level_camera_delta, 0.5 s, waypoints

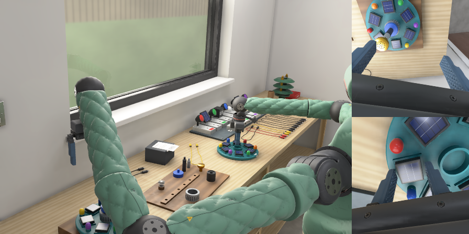R 364 766 1930, -1 100 0, -6 0 -100, 49. L -242 495 1075, 0 100 0, -81 0 -59, 110. Base. Camera 804, 1 31 95, 100 -4 0

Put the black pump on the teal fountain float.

R497483493500500500501 L500500500500500500500 B500500500
